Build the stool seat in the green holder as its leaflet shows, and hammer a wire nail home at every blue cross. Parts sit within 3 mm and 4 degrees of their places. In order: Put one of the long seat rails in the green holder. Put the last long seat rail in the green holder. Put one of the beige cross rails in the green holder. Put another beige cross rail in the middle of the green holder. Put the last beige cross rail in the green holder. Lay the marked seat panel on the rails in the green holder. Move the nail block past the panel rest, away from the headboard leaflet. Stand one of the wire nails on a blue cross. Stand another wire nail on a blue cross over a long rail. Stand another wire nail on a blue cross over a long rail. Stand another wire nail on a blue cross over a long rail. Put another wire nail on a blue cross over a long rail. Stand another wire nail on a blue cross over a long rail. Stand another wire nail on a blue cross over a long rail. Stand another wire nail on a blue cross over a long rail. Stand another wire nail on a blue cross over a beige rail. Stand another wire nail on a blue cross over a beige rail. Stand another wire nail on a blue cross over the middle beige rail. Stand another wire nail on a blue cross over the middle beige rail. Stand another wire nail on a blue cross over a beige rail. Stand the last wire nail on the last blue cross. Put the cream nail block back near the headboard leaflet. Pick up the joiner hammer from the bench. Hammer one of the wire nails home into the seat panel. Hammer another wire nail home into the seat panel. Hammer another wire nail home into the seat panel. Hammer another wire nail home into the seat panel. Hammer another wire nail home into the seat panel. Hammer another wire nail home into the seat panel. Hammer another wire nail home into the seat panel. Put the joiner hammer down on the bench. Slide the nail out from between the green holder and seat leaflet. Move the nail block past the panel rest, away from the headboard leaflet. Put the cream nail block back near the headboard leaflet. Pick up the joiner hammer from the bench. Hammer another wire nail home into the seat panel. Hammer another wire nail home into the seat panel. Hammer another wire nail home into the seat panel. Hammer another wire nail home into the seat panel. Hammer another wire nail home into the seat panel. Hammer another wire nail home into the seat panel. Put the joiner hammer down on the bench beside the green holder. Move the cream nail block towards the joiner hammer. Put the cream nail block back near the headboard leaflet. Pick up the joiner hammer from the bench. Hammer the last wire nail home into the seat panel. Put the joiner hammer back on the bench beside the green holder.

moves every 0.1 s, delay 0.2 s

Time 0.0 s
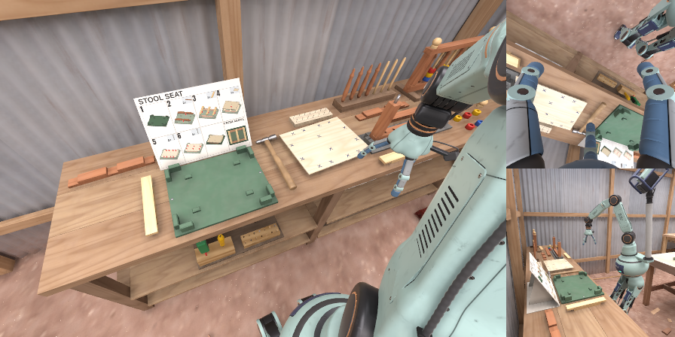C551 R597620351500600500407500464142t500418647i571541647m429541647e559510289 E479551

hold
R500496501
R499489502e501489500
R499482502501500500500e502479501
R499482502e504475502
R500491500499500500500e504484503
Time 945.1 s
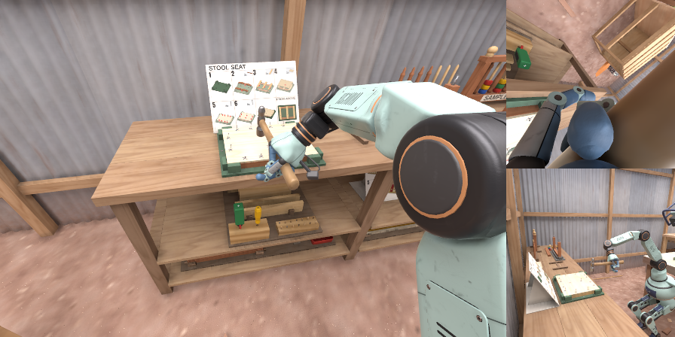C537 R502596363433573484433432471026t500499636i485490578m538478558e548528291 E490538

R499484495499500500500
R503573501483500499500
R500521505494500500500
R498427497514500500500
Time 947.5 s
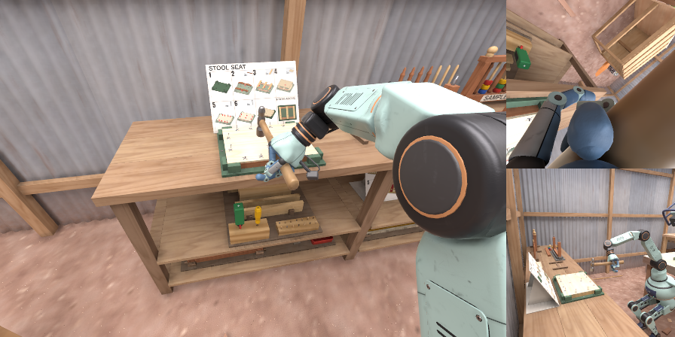C537 R502596363433573483433432471026t500499636i485490578m538478558e548528292 E490538

R498483496499499500500
R503572501483500500500
R500520504494500501500
R499427497514500500500
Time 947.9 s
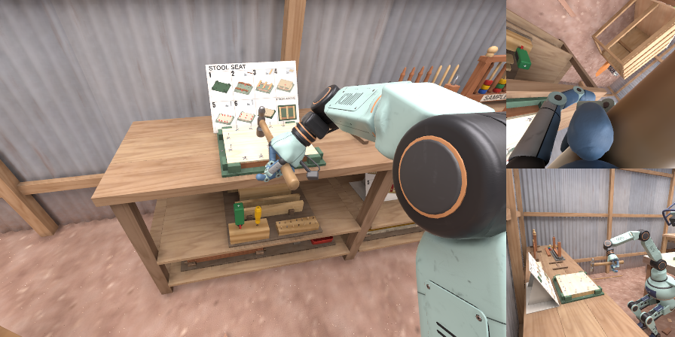C537 R502596363433573484433432471026t500499636i485490578m538478558e548528291 E490538

R499484496499500500500
R503572502483500499500
R500522504494500500500
R498428496514500500500
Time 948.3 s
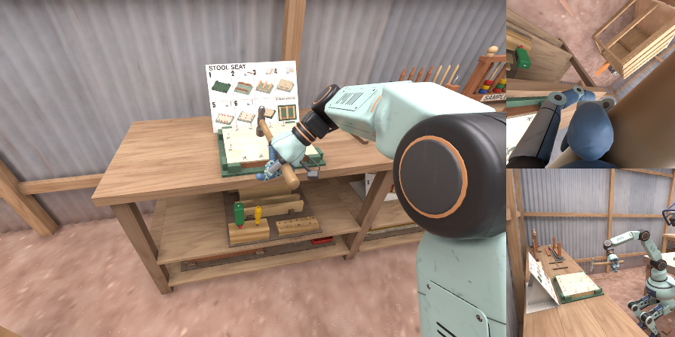C537 R502596363433573484433432471026t500499636i485490578m538478558e548528291 E490538

R498484496498499500500
R503572502482500499500
R500522505494500500500i529525442
R499427496514500500500
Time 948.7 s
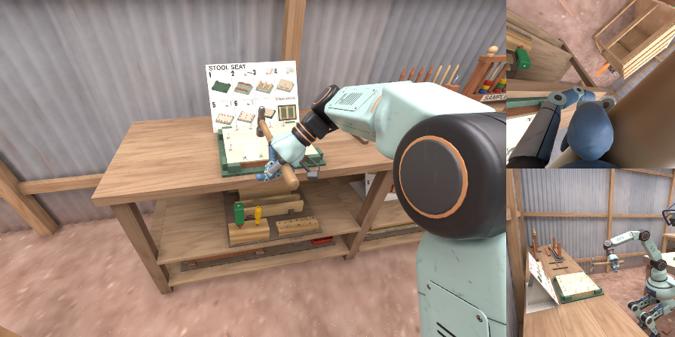C538 R501591363433573486433432468026t500499636i485490578m538478558e548528291 E490538

R498484495499500500500
R503574502483500500500
R501536506491500501500
R499445500510500500500
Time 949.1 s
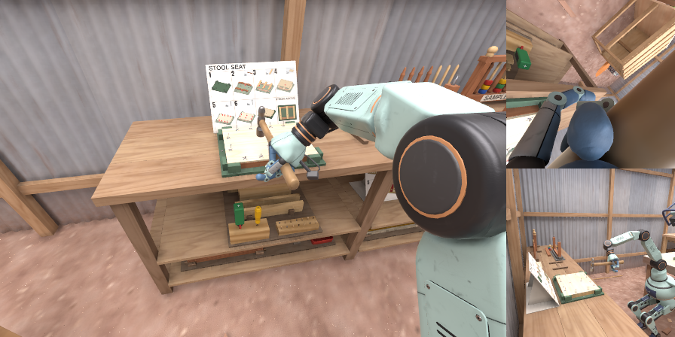C537 R502596363434573484433432471026t500499636i485489578m538478558e548528291 E490538

R497450497
R500497501498500500500i529525442m441527462
R501523504494500500500
R501520501496500500500
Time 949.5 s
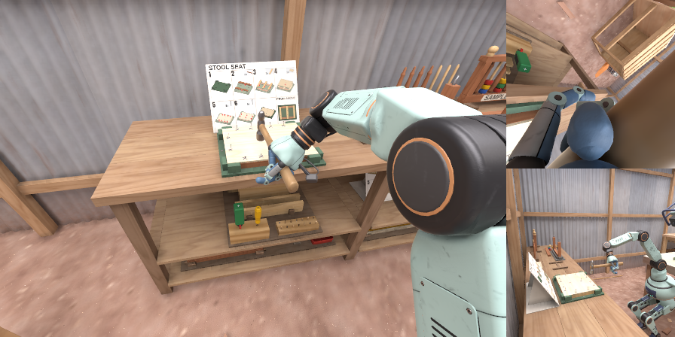C538 R502595363433572484433432470027t500499636i485489578m538478558e548527289 E490538

R501513500498500500500
R501508500
R501505500501500500500i530525442
R500504500
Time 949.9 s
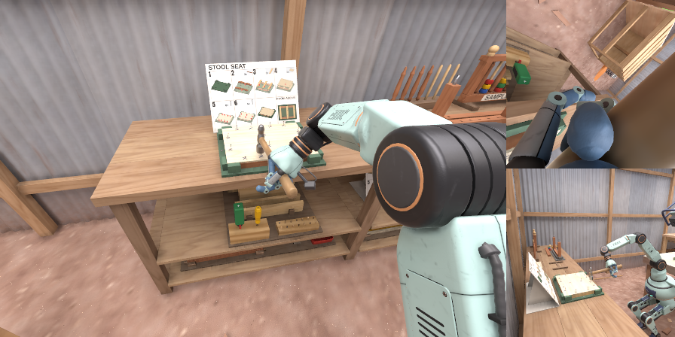C538 R502603363433571477433429477026t500499636i485489578m538478558e548532295 E490538

R500502500502500499500i530524442
hold
hold
hold
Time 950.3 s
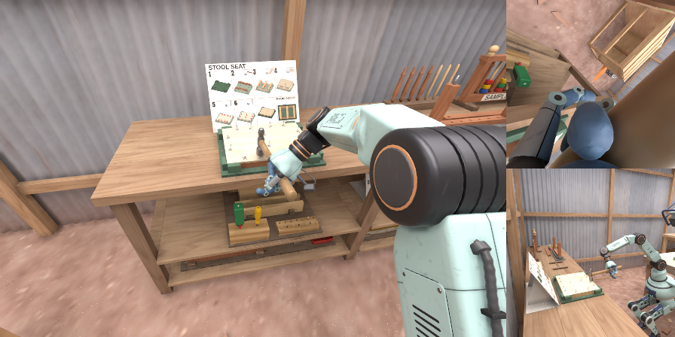C538 R502605363433570477434429477026t500499636i485489578m538478558e548533295 E490538

hold
R499458498510500500500
R499435496515499500500
R501507496501500500500
R503586501484501499500
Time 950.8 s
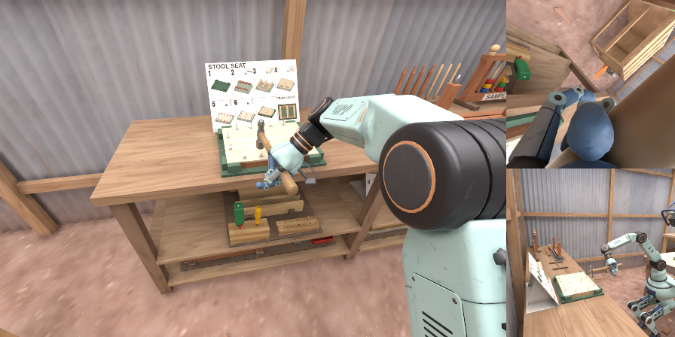C538 R501594363433572483433431471026t500499636i485490578m538478558e548530291 E490538

R500522504496500500500
R499429497515500500500
R498485496499500500500
R502571501483500499500
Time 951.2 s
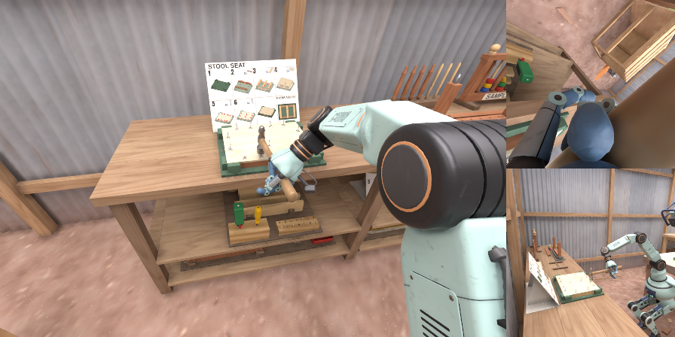C538 R502605362433572481433431473026t500499636i485490579m538478558e548530292 E490538

R500522504494500500500
R499428497514500500500
R499484496498499500500
R502572501483500500500i530524442m441528462
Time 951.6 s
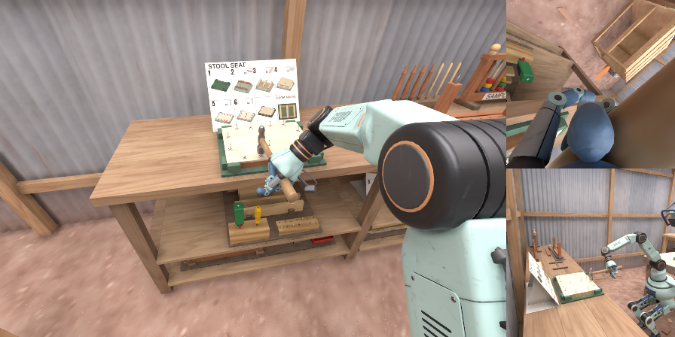C538 R502600362433572483433432471026t500499636i485490578m538478558e548530292 E490538

R500522505494500501500
R499427497514500500500
R499484496498500500500
R503572501482500499500
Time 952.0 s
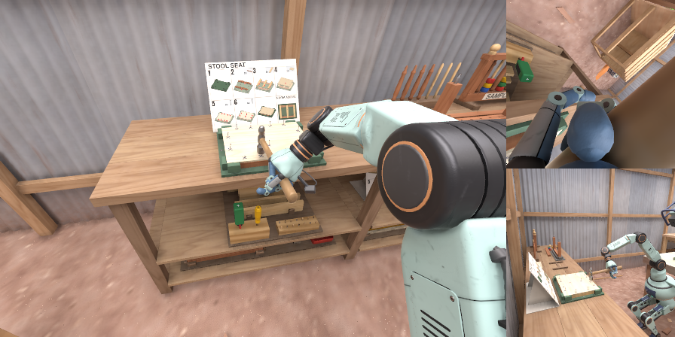C538 R502600363433572483433431471026t500499636i485490578m538478558e548530292 E490538

R500522505494500500500
R498428497514500500500
R498484496499499500500
R503571501483500500500
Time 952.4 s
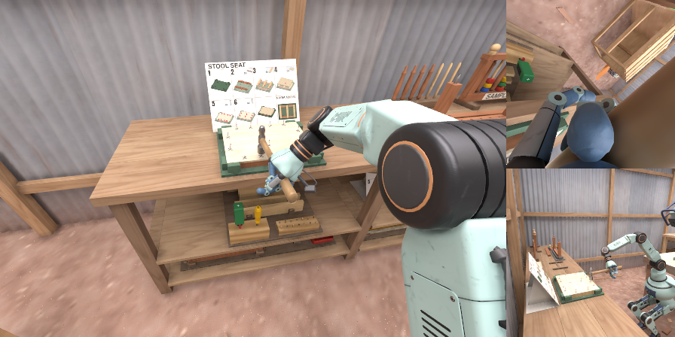C538 R502600363433572483433431471026t500499636i485490578m538478558e548530292 E490538

R501521504494500501500
R499428497514500500500
R498483496498500500500
R502571501482500499500
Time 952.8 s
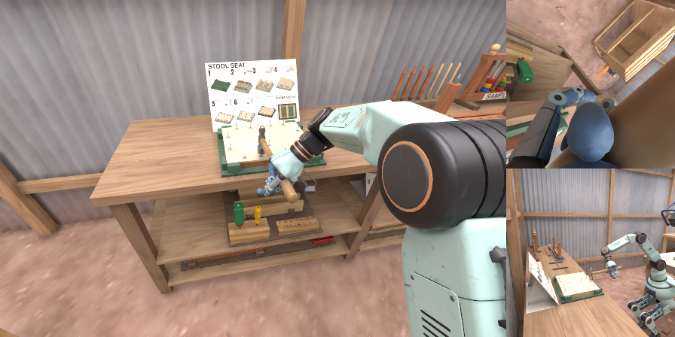C538 R502600362433572483434431471026t500499636i485490578m538478558e548530292 E490538

R500521505494500500500
R499427497514500500500
R499484496498499500500
R502572501483500499500
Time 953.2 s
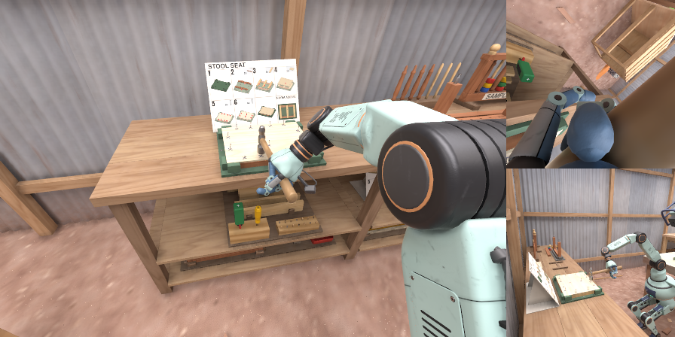C538 R502600362433572483433431471026t500499636i485490578m538478558e548530292 E490538

R500522504494500501500
R499428497514500501500
R499483496499500500500
R502571501483500499500
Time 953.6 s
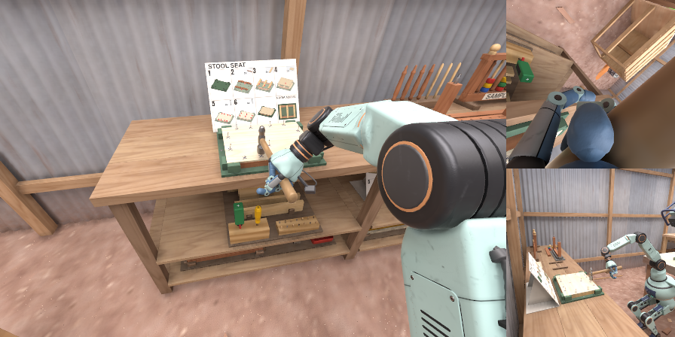C538 R502600362433572483434431471026t500499636i485490578m538478558e548530292 E490538

R500520504494500500500
R499427497514500500500
R499484496498499500500
R502572501482500499500
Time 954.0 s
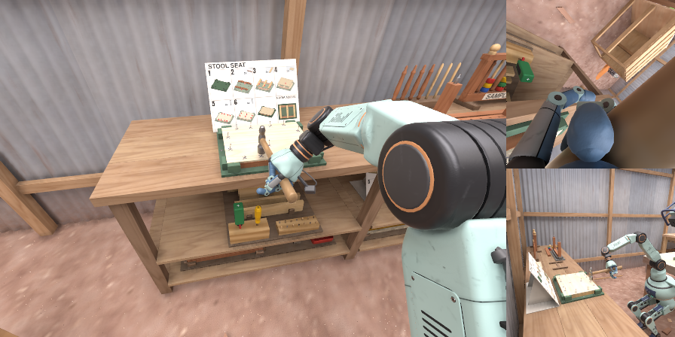C538 R502600362433572484433431471027t500499636i485490578m538478558e548530292 E490538

R500521505495500500500
R499428497514500500500
R498483496498499500500
R502572501482500500500
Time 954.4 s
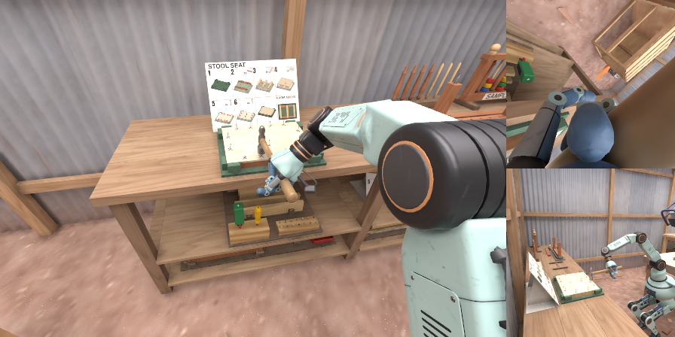C538 R502600362433572484433432471026t500499636i485490578m538478558e548530292 E490538

R500521504495500501500
R499428497514500500500
R499483496498500500500m441527462
R503572501482500499500
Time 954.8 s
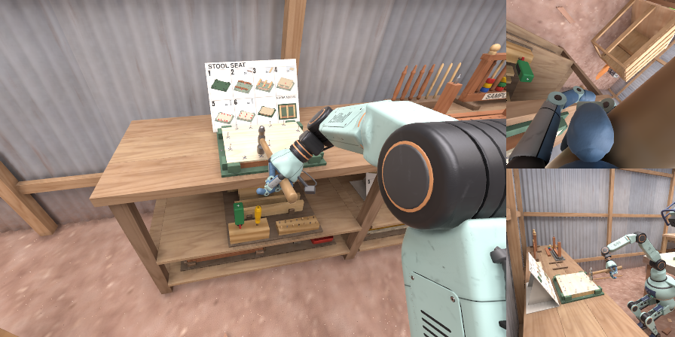C538 R502600362433572484433431471026t500499636i485490578m538478558e548530292 E490538

R501521504494500500500
R499428497514500500500
R498483496499499500500i529525442
R502572501483500500500
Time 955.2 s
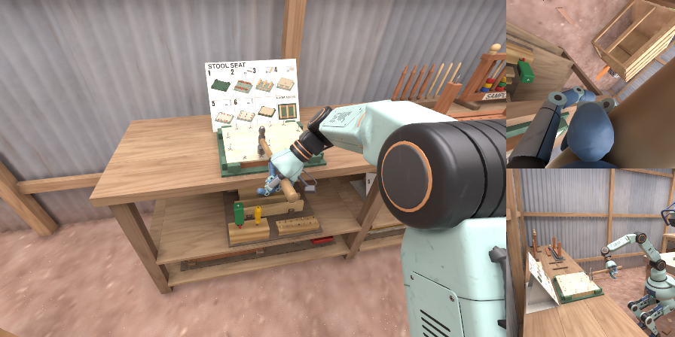C538 R502606362433572481433431474026t500499636i485490578m538478558e548530291 E490538

R500521504494500501500
R499428497514500500500
R499483496499500500500
R503573501482500499500
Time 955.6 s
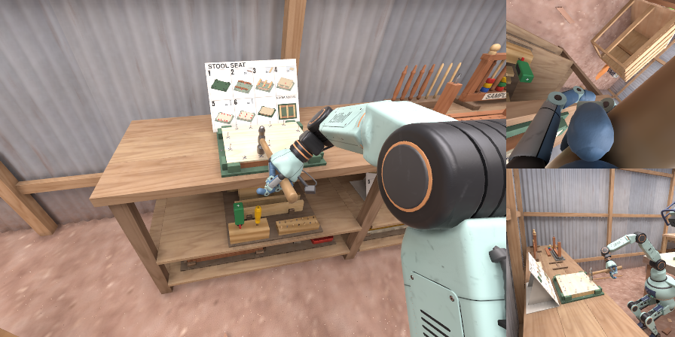C538 R502600362433572483433431471027t500499636i485489578m538478558e548530292 E490538

R501536506491500500500
R499445501510500500500i529525443m441528460
R497451497
R500496501498499500500
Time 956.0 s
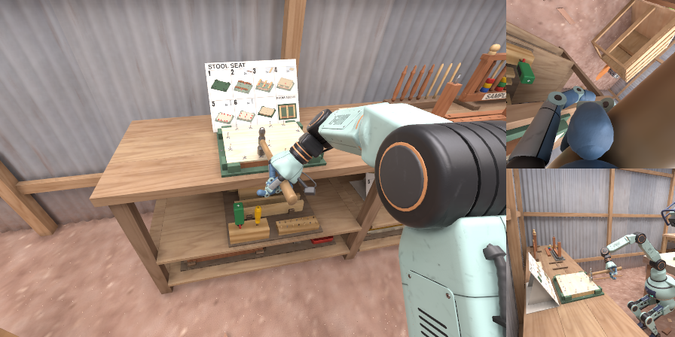C538 R502604363433572482433431473027t500499636i485489578m538478558e548531293 E490538

R501522503494500500500
R501521501496500500500
R501514500498500500500i529525442
R500508500
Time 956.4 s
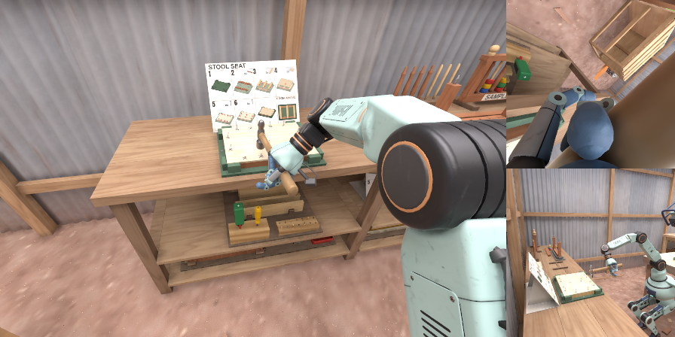C538 R502600363433572480433430474027t500499636i485489578m538478558e548530292 E490538

R500505500501500500500
R501504499i530524442
R501502500
hold
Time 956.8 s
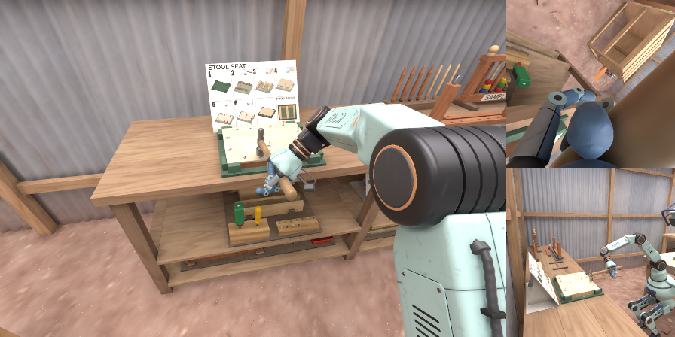C538 R502605363433570476434429477027t500499636i485489578m538478558e548533296 E490538

hold
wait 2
R499459498510500499500
R499435496515500499500
R501506496501500499500
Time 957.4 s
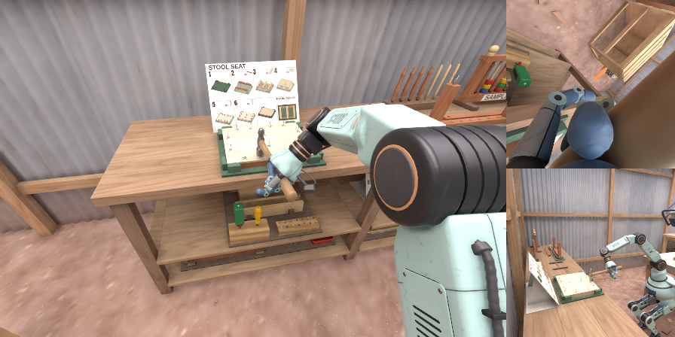C538 R502606363433571477433429476027t500499636i485489578m538478558e548533295 E490538

R503586501484500499500
R500524504496500500500
R499428497515500500500
R498484496499500500500
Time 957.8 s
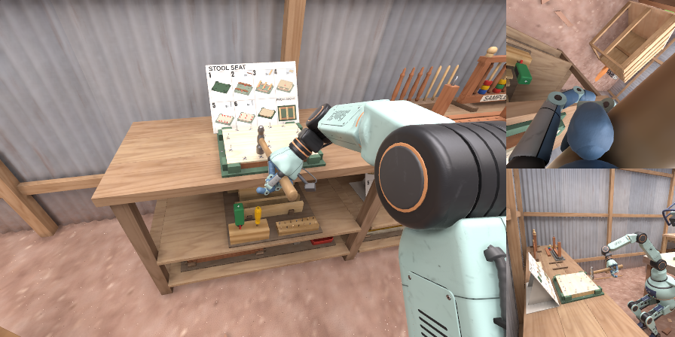C538 R502609363434571476433430477026t500499636i485490578m538478560e548534296 E490538

R503573501482500499500
R500522504494500501500
R499429498514500501500
R499484496499500500500
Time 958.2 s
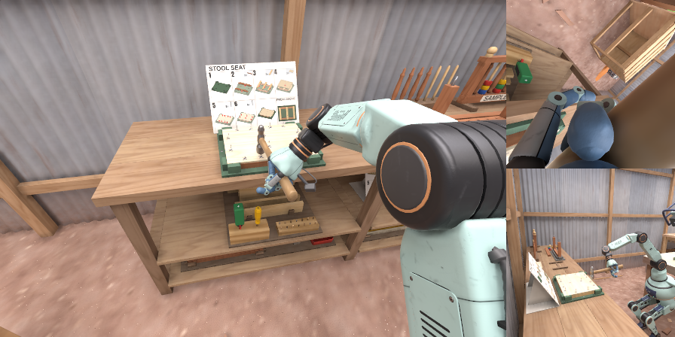C537 R502603363434573480432431474026t500499636i485490578m538478558e548534297 E490538

R502572501482500499500
R500521504494500500500
R499429497514500500500
R498483496498500500500
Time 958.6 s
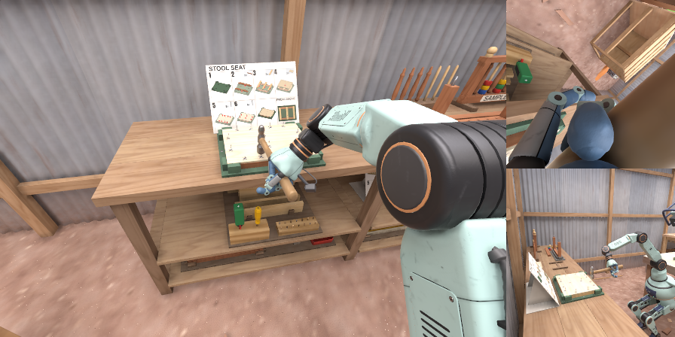C538 R502609363433571477433430476026t500499636i485490577m538478559e548534296 E490538

R502571501482500499500
R500522504494500500500
R499427497514500501500
R499483496498499501500i530524442
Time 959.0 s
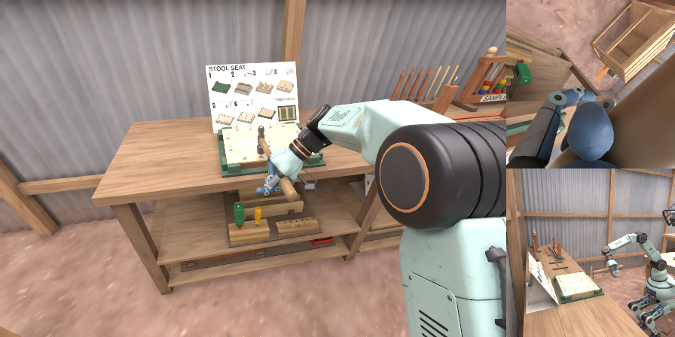C538 R502609363434571477433430477026t500499636i485490577m538478560e548534296 E490538

R503573501483500499500
R500522504494500500500
R498427497514500500500
R499483496498500500500
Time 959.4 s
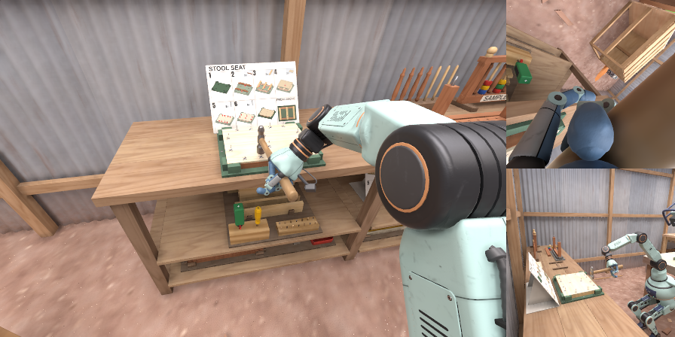C538 R502609363433571477433430476026t500499636i485490577m538478560e548534296 E490538

R503572501482500499500
R500522505494500500500
R498428497514500500500
R498483495499500500500
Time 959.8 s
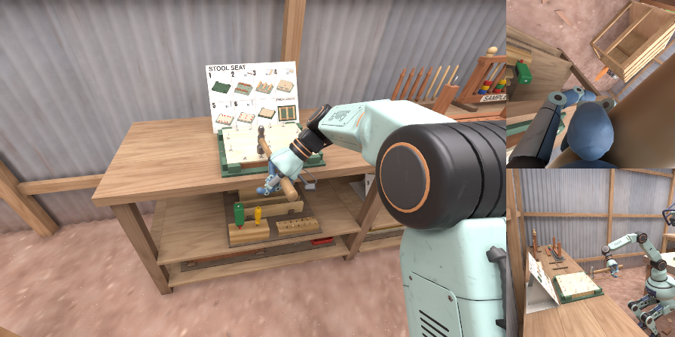C538 R502609363434571477433430476026t500499636i485490577m538478560e548534296 E490538

R503572501483500500500
R501522505494500501500
R499428498514500500500
R498483496498500500500
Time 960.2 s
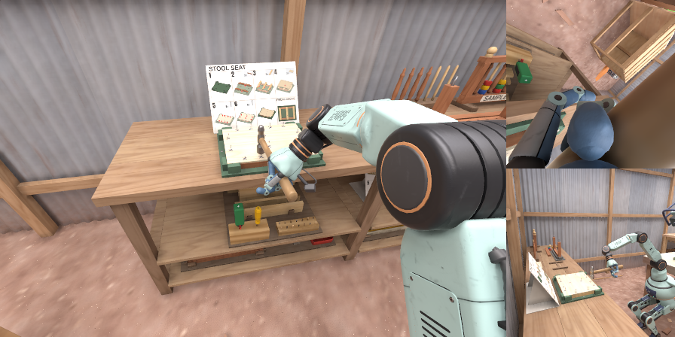C538 R502609363433571477433430476026t500499636i485490577m538478559e548534296 E490538

R502571501482500499500
R501520504494500500500
R499428497514500500500
R498484496498500500500
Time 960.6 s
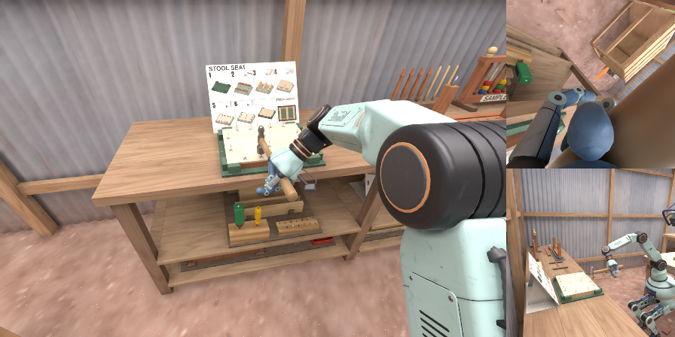C538 R502609363434571477433430476026t500499636i485490577m538478559e548534296 E490538

R502572501483500499500
R501522504494500501500
R499428498514500501500
R499483496499500500500
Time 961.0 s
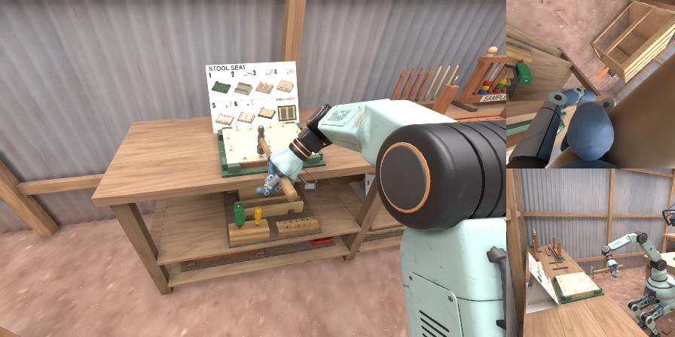C537 R502603363434572480432431474027t500499636i485490578m538478558e548534297 E490538

R502572501483500499500i530525442
R500521504494500500500
R499427497514500500500
R498483496498499500500
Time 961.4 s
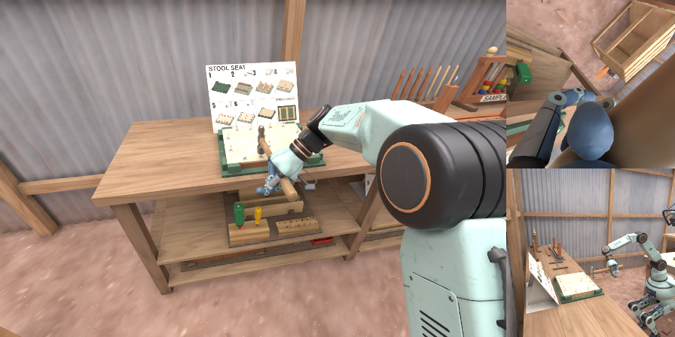C537 R502603363434572480432431474027t500499636i485490578m538478558e548534297 E490538

R503573501482500499500
R500522505494500500500
R499428497514500501500
R499484496498500501500
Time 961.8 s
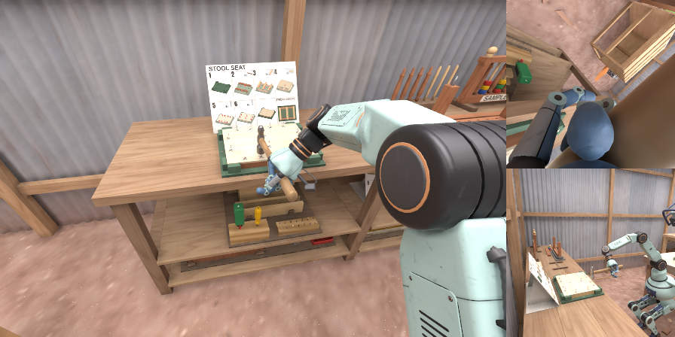C538 R502609363434571477433430476027t500499636i485490577m538478560e548534296 E490538

R503571501483500499500
R500521504494500500500
R498427497514500500500
R499484496498500500500
